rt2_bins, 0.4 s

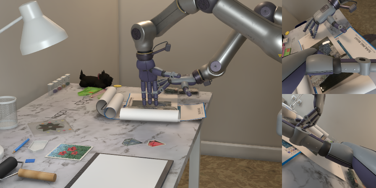R 641 167 727, 33 29 -90, 69 58 44, 98, tips 134 1 35, 28 115 137, 6 116 139, -21 151 116. L 533 372 803, -42 35 -84, -55 64 54, 101, tips 119 18 74, 28 -115 137, 6 -82 138, -18 -116 134. Camera -645 1591 1284, 69 -68 -26, -70 -71 0

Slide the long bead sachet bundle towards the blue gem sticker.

0 128 128 128 128 128 128 25 128 128 128 128 128 128 128 130 126 128 128 128 122 134 121 128 128 128 28 133 124 119 128 128 128 128 128 128 128 128 128
